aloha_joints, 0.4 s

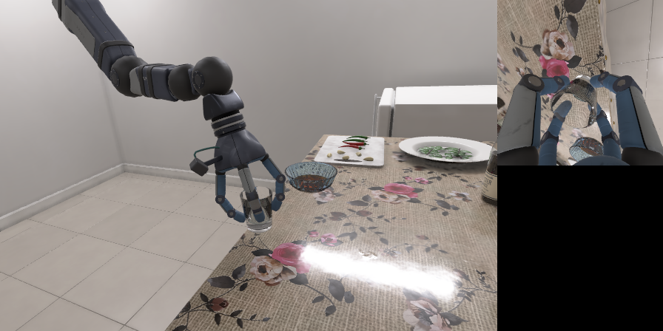R joints 15 41 56 -1 -78 -135, 577 -154 61, 32 -8 -95, -46 86 -23, 49, tips 0 -34 146, 32 0 147, 0 32 146, -32 0 146. Torso joints 370. Camera 789 -599 334, -42 84 -35, 90 42 -7
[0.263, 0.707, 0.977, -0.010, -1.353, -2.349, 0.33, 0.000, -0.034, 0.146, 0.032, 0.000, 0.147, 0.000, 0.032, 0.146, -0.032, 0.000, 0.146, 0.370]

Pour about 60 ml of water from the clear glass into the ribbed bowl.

[0.270, 0.772, 0.781, 0.007, -1.271, -2.361, 0.23, 0.000, -0.023, 0.143, 0.015, 0.000, 0.141, 0.000, 0.017, 0.141, -0.016, -0.003, 0.141, 0.370]
